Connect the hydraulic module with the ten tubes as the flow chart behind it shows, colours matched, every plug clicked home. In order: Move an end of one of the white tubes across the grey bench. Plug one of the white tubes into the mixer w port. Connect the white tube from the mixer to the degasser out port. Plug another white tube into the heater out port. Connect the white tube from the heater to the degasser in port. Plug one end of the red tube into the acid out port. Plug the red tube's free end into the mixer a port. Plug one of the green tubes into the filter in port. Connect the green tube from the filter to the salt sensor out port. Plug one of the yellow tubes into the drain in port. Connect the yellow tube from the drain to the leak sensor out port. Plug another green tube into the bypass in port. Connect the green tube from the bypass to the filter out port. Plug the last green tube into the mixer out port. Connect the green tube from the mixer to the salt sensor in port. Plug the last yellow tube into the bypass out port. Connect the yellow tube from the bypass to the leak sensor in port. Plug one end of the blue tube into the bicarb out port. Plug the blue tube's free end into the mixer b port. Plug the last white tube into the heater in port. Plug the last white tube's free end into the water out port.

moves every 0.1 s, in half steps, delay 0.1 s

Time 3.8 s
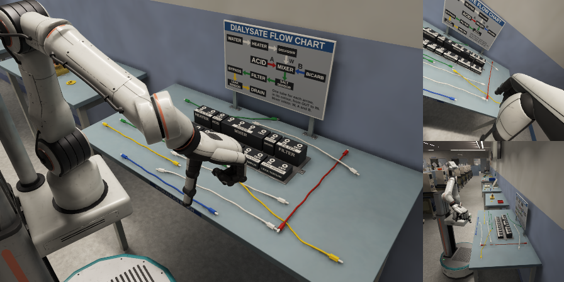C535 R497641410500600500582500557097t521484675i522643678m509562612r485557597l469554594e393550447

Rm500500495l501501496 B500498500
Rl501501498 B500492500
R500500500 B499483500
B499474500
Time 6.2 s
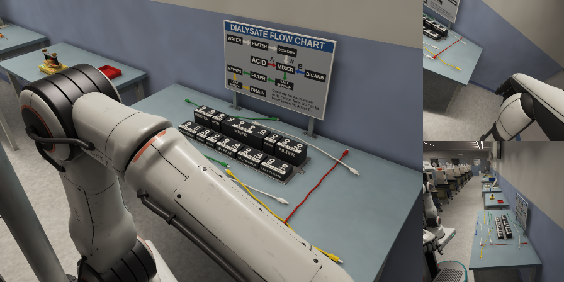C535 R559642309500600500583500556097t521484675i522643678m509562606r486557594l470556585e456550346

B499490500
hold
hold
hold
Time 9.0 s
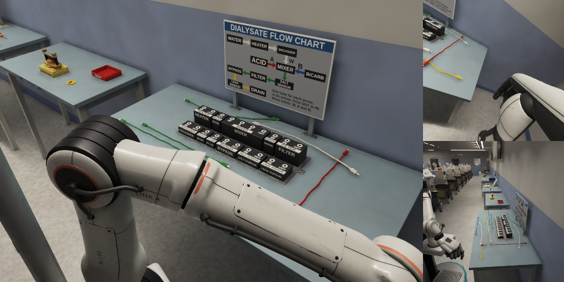C535 R576664346494600502583504556060t522510677i522620678m509562605r486557594l470556585e459568344

R537514623506500500500t500509498i499489489
R539514623506500500500t500509494i501488481
R539516627506502500500t500509487i502489483
R537516627506502500500t501509484i502489490
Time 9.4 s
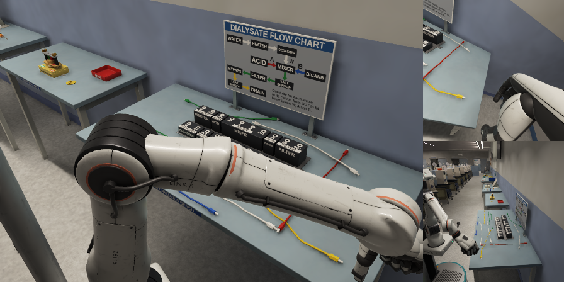C535 R585668373492600504583505555038t522523673i522603662m509562605r486557594l470556585e467569346

R537516625t500503491i502490497
R537516625504500500500t501506490i501493500
R537516627506502500500t501510494i500495500
R537516625t502511495i500495500
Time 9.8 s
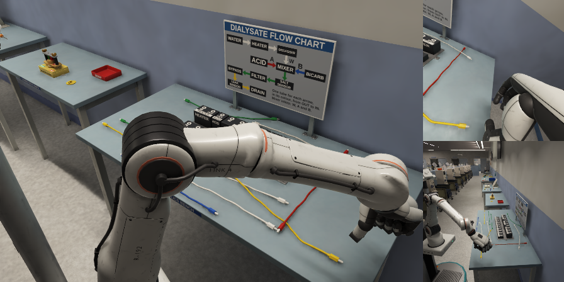C535 R593671401489599506583506555024t523532658i525592657m509562605r486557594l470556585e479572351

R535516625506502498500t501508499
R533518625506502498500
R533518627506502500500t500502500i500499500
R533518627506502500500t500502500
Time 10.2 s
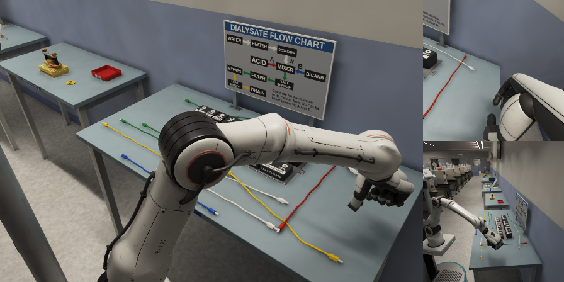C535 R601676428488599508584505554013t524541655i525589657m509561605r486557594l470556585e491578361

R533518625506502498500t500502500
R533520623506502498500t500500499i500498499
R533522625506502498500t501503498i501495498m500500498r500501498l500500498
R531526625506502498500t500501499i500498499m500501500r500501500l500500499
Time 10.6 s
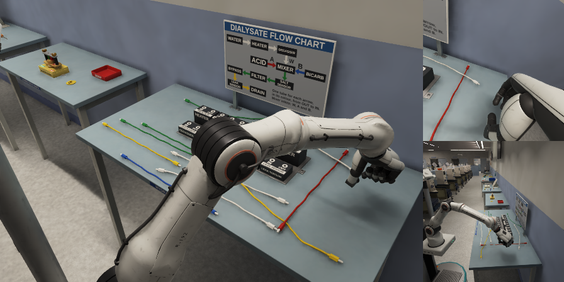C535 R608680455487599511584505553011t524543655i525588657m509561605r486557594l470556585e503589374

R529528623508502498500t501504499i501497499m500500499r500500499l500500498
R525528617508502496500t500500501i500502501m500500502r500500501l500500501
R523528611506504496500t500500501
R519532599506504496500i499502501
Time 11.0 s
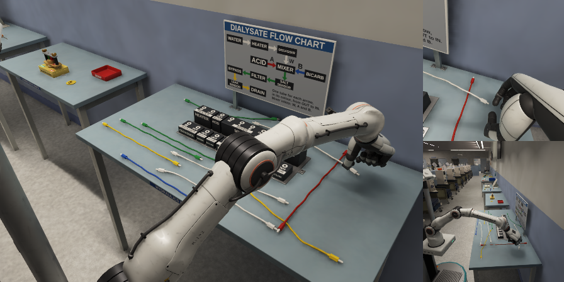C535 R614686482487598514585504553007t525546654i526587656m509561605r486557593l469556584e513606389

R514540584508502496500l501500500
R508542560506502496500
R503536530504502496500
R502522510
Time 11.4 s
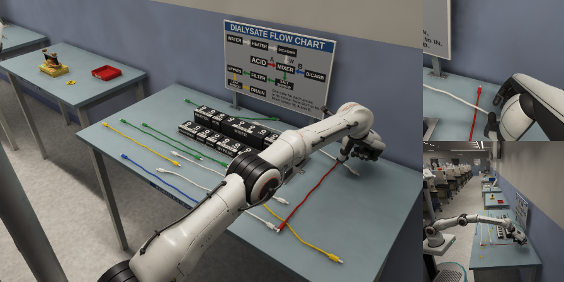C535 R616695498488598516586502551009t525545655i525588657m509561606r486557593l470556584e518628400

R502508500
hold
hold
hold
hold
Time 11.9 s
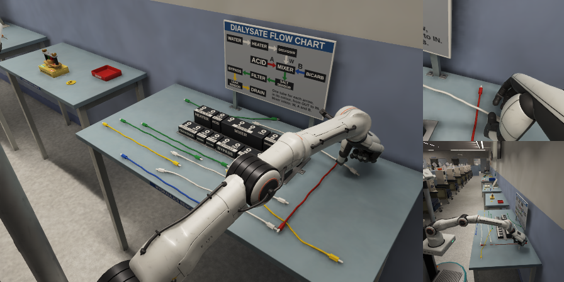C535 R617697499489598518586500551009t525545655i525588657m509561606r486557593l470556584e518629400

hold
R498496496
hold
hold
R498496498
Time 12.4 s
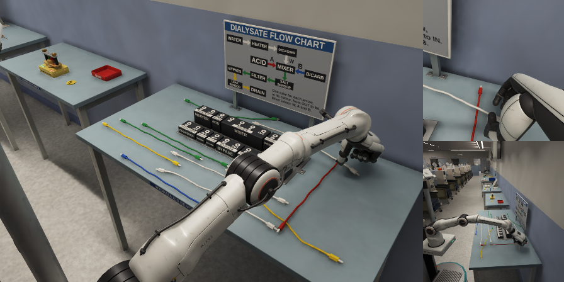C535 R617696499489598518586500551009t525545655i525588657m509561606r486557593l470556584e518628400

hold
R498500496
R498510496
R500520494
R500526494
R500528494
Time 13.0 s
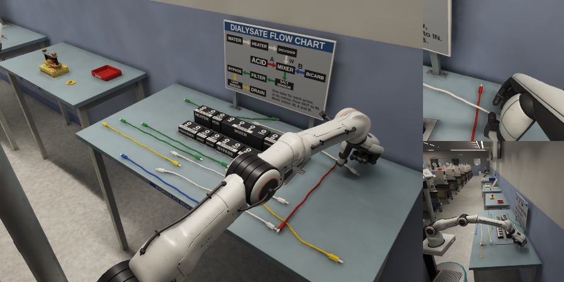C535 R617699498489598518586500551009t525545655i525588657m509561606r486557593l470556584e518628400

R500524496502500500500
R500520498
R500512498
R498506498
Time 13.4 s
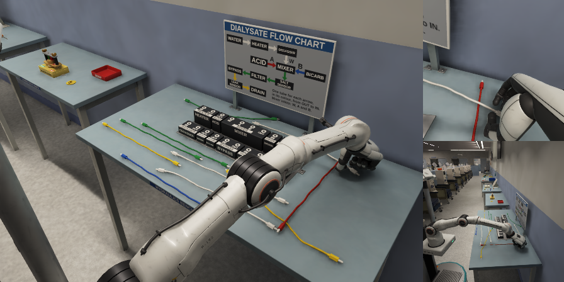C535 R617704498489598518586500551009t525545655i525588657m509561606r486557593l470556584e519630400

hold
hold
R498498496
R500502494
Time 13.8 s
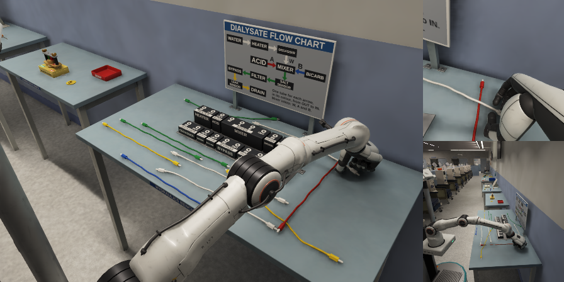C535 R617706498489598518586500551009t525545655i525588657m509561606r486557593l470556584e519630400

R502504494
R502506494
R500504496
R498498498
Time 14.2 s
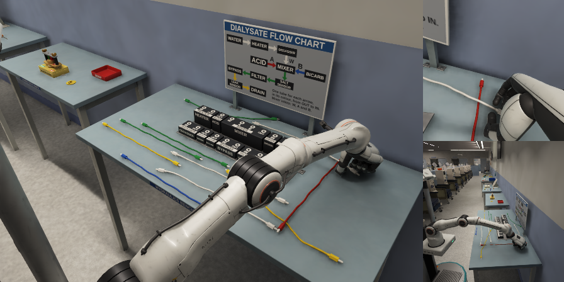C535 R617707497489598518586500551009t525545655i525588657m509561606r486557593l470556584e519630400

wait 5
Rt500503500i500497500
Rt500505500i501495500
hold
Rt500504500i501495500
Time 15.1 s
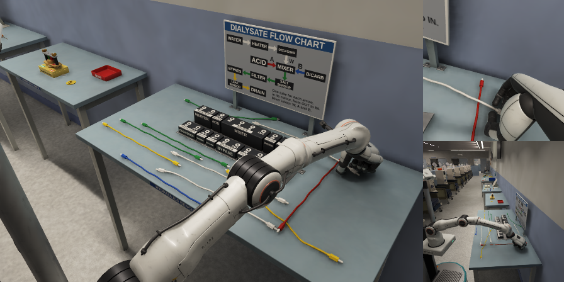C535 R617707497489598518586500551003t525548655i525585657m509561605r486557593l470556584e519630400

Ri500495500
Rt500502500i500495500
Rt500503500i500495500
Rt500503500i501495500
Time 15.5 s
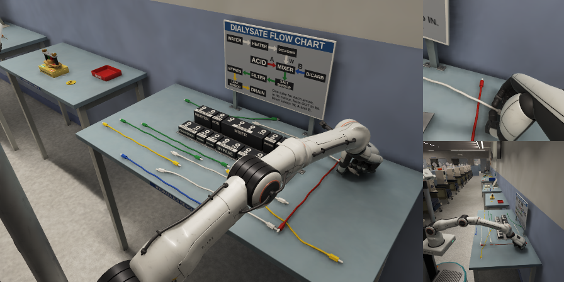C535 R617707498489598518586500551000t525551655i526580657m509561605r486557593l470556584e519630400

Rt500504500i501495500
Rt500504500i501494499
Rt499505500i500494499
Rt500504498i501495497m500501499
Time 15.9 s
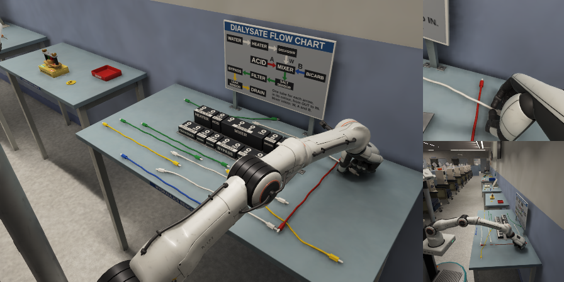C535 R617706497489598518586500551000t525553656i527576658m509561605r486557593l470556584e519630400

R498500498t501512494i502488493m500500496r500500497l500500497
Rt502519489i504482488m500499495r500500496l501500496
R498496498t502520489i504481488m500500495r500500496
R498480498500502500500t501515492i503485491m500500495r500500496l501501496
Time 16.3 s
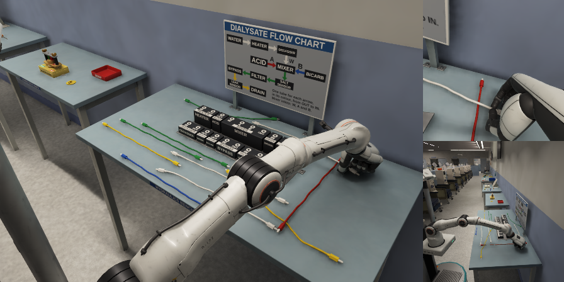C535 R617707497489598518586500551000t525555655i527574657m509561601r486557590l470556581e519630400

R496464496500504498500t500510495i502490495m500500495r500500496
R484464482500508498500i502491495m500500496r500501496l501501497
R469472465498512500500t500509496m500500496r500501496l500501497
R459478453498518500500m500500496r500501496l500501497
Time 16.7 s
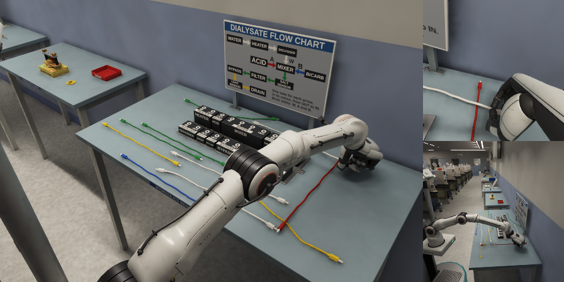C535 R615701495491598519588500547000t525555655i527575657m509561595r486558586l470557577e517623399

R451484447500524500500t500512495i501489494m500500496r499501496l500501497
R446492441500528500500t501514493i502487492m500501497r499501497l500501497
R442496436498532502500t501515492i503485491m500502498r499501497
R442498438498536502500t502517491i504484490m500502498r500502498l500501498
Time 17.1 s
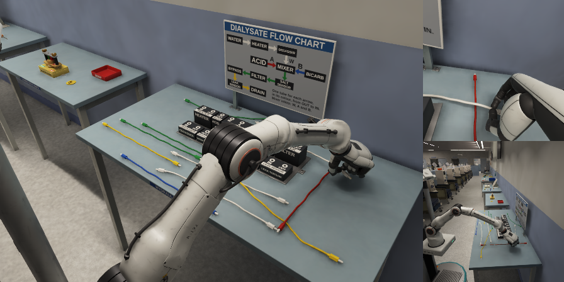C535 R605699484495598521596499529000t525555655i527575657m509562591r486558581l469559574e506603393

R442500436496538502500t502519490i503482489
R438502430496538502500r500502499
R436506430496534500500
R446514439496524500500
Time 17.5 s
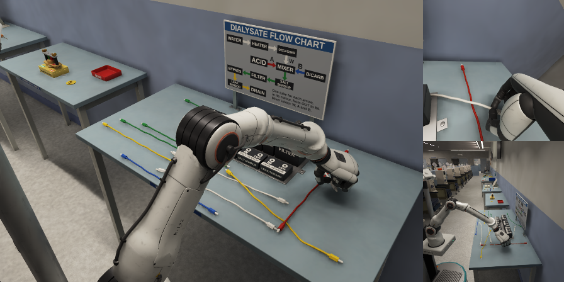C535 R592699470500598522600500502000t525555655i526574657m509564589r486560579l469559572e495590387

R461522457498514502500
R481528477498508502500
R494524492t502518490i504483489
Rt501516492i503485491
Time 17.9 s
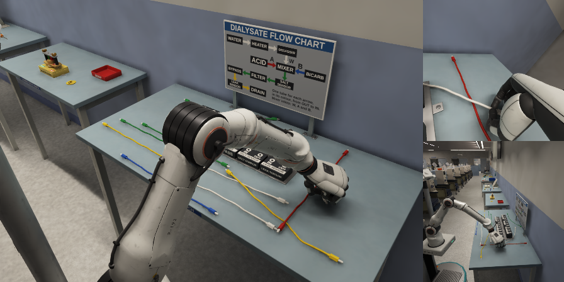C535 R585704462502598521600499492000t525555655i527574657m509564589r486561579l469559572e490585384

R500500498t501512494i503489493m500501499r499501499
Rt500509496i501491496
Ri500491495
Rt500509496
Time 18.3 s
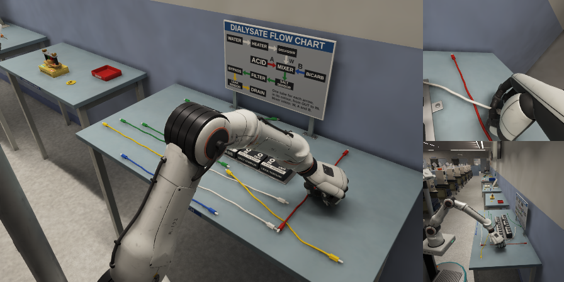C535 R585705462502598521600500492000t525555655i527574657m509565588r485561579l469559572e490586385

Rt500504497i501497497m500498504r500499502l501499502
Rt500496499i500506499m500496508r500497509l501498504
Rt499491499i498513499m500499510r500499509l501497510
Rt499491500i498512499m499500512r500498511l501498506
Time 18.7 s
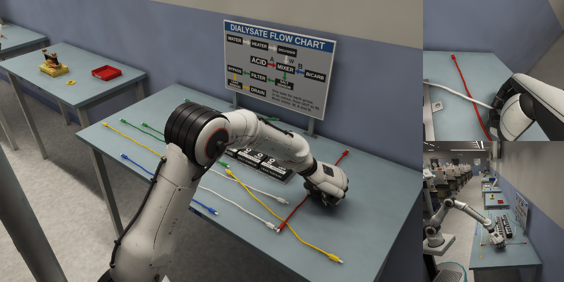C535 R585705462502598521600500492000t525553654i526579657m509561594r486559584l469558575e490586385

Ri499508500l500499503
Rm500499505r500498505l500500502
Rm500500503
Rt501500500i500499500r500500501l501500502
Rl501500502
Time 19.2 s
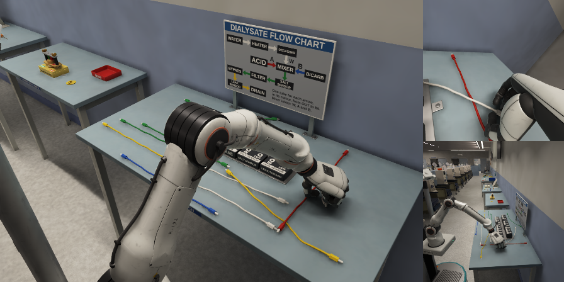C535 R585705462502598521600500492009t524545654i525589656m509562605r486557594l469556582e490586385

Rl501500502
hold
Rl500499501
R500496498
R498476494500504500500
R496456488500510500500
R491450474502526500500l501500500
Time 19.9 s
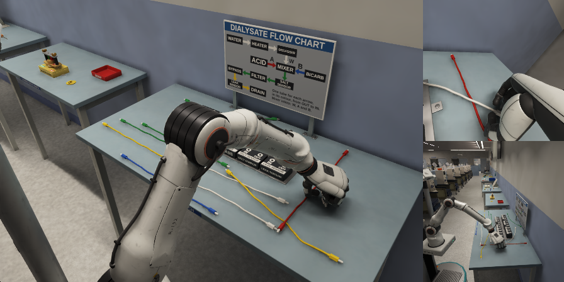C535 R585703462502598521600500491009t525545654i525589656m509562605r486557594l469555584e490585384

R483458460502544500500
R477466449502554500500
R473474443502560500500
R472480439502562500500
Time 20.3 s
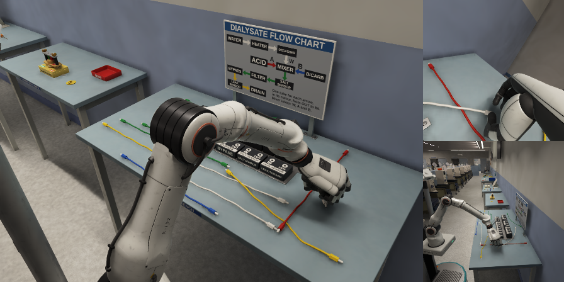C535 R582694454509597522593500463009t525545654i525589656m509562605r486557594l470555584e484581381

R472484439502562500500
R470488441502564500500
R471492443500562498500
R477494453500550500500
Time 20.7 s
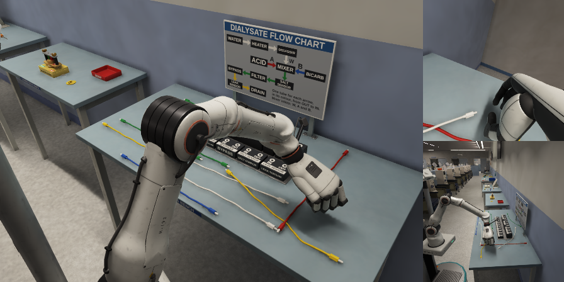C535 R576690442519596519565502424009t525545654i525589656m509562605r486557594l470555584e481580381

R483498466500536500500
R491500480498520500500
R496500492
hold
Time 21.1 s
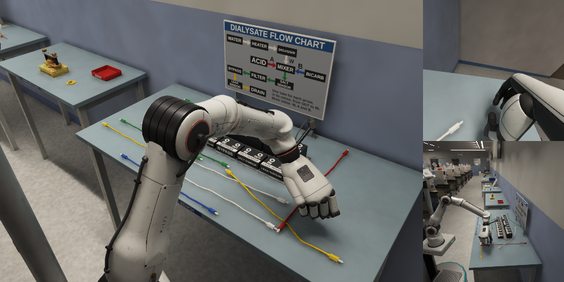C535 R573689434525596513542501409009t525545654i525589656m509562605r486557594l470555584e482581382

hold
B501503500
B503512500
B507526501
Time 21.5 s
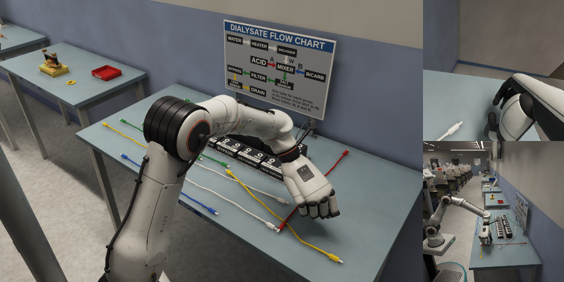C535 R573689434525596512542501409009t525545654i525589656m509562605r486557594l470555584e482581383

B511539501
B514548501
B516554502
R498498498500500500500 B517559502
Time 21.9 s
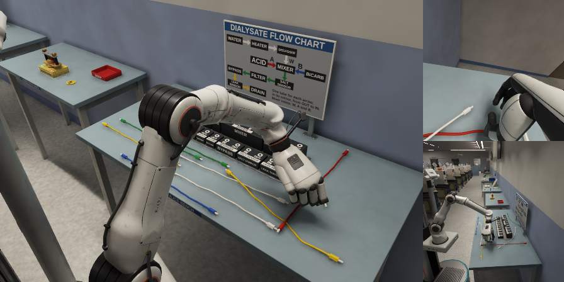C535 R568689449524596513542501409009t525545654i525589656m509562606r486557594l470555584e477581398

B516559502
B515556501
B513548501
B511540501
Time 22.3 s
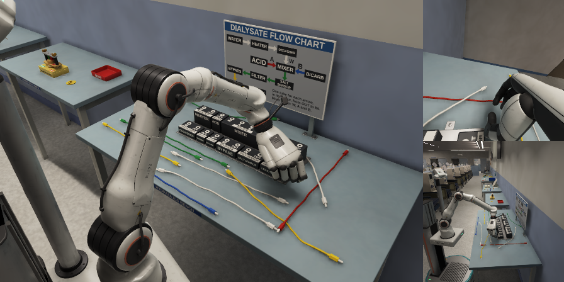C535 R558689475524596512542501409009t525545654i525589656m509562606r486557594l470555584e468581423

B508529501
B505516501
hold
hold
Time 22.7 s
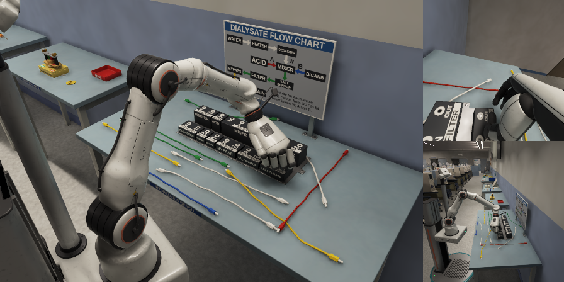C535 R554689489524596512543501410009t525545654i525589656m509562606r486557594l470555584e463581436

R500498498
hold
hold
hold
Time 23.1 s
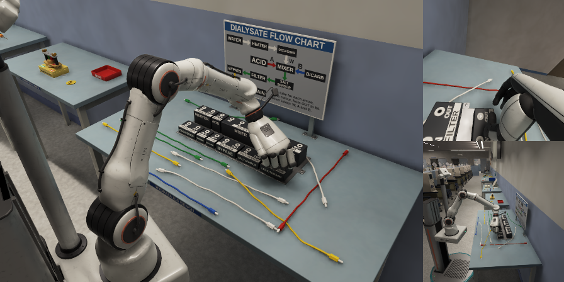C535 R554689488524596513543501410009t525545654i525589656m509562606r486557594l470555584e463581436

hold
R494496488500512500500
R489496478500524498500
R485496468500538496500
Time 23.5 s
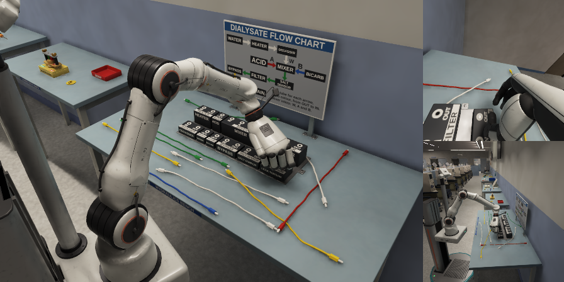C535 R553689487525596511537501407009t525545654i525589656m509562606r486557594l470555584e464581436

R481496459502550496500
R481494455502554496500
R479494453500556498500
R479496453500556498500
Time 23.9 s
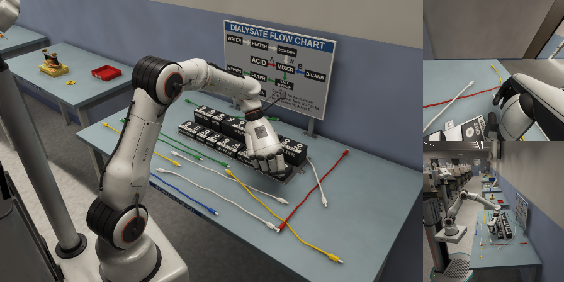C535 R550688478531595502502502400009t525545654i525589656m509562606r486557594l470555584e466583438

R481498455500556496500
R481500455500556496500
R481506455500554498500
R485520462500546498500
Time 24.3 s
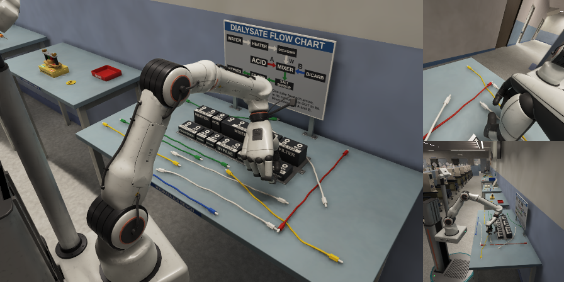C535 R545688468532594490461503408009t525545654i525589656m509562606r486557594l470555584e470585438

R489534470500536500500
R491538480500522500500
R496532490500508500500
R496516496500502500500
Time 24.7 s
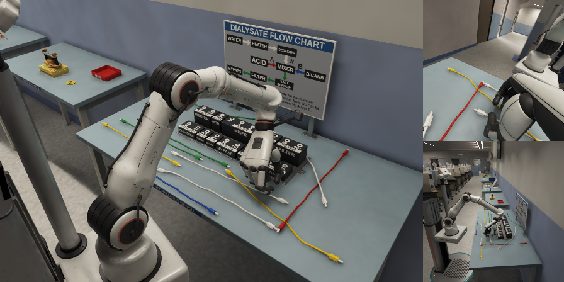C535 R543695463530594483441504419009t525545654i525589656m509562606r486557594l470555584e475588439

R498504498
hold
hold
R502510500
R504522500
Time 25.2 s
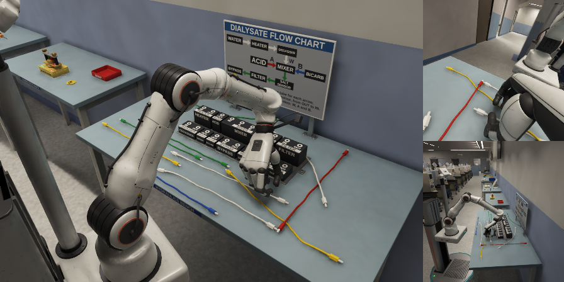C535 R543697463530594482441504419009t525545654i525589656m509562606r486557594l470555584e475589440

R502530500
R502530500
R500528500502500500500
R500522498
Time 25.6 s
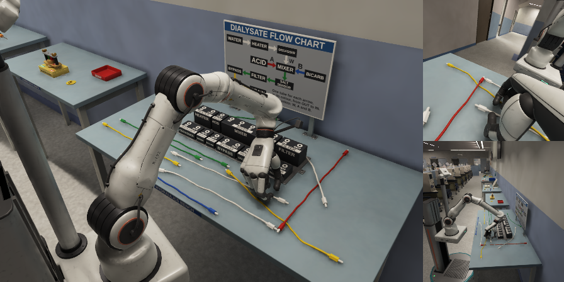C535 R544703463530594482441503419009t525545654i525589656m509562606r486557594l470555584e477591442

R500514498
R498508498
hold
R498500498
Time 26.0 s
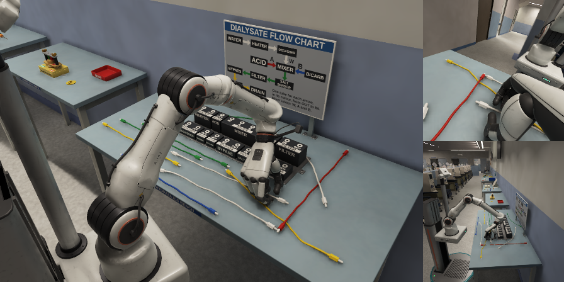C535 R544707463530594483441504419009t525545654i525589656m509562606r486557594l470555584e479592443

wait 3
R500502498
R500504498
R500498498i499500501
hold
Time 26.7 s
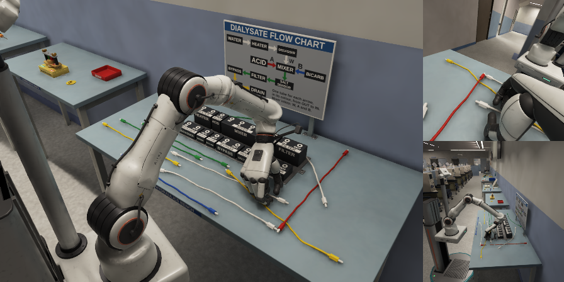C535 R544707463530594483441504419009t525545654i525588656m509562606r486557594l470555584e479593443

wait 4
Ri500499500
R498502496t500505500i501495500
R498502496500502500500
Ri501495500
